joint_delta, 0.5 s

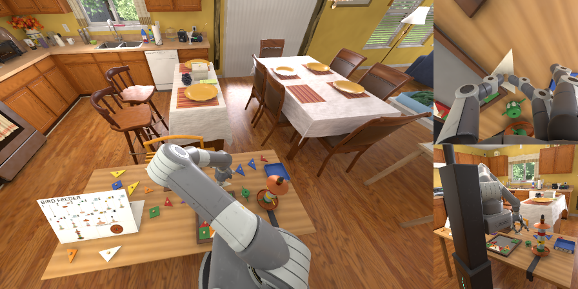R joints -66 67 -48 117 73 46 -23, 488 174 81, 6 -3 -100, 88 -48 6, 7, tips 0 -16 175, 30 98 175, 0 15 178, -30 99 175. Torso joints 866. Base. Camera 18 165 993, 66 7 -75, 11 -99 0

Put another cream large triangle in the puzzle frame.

R456414599620639379154493t500510496i500497501m500484494r500499501 B500500500
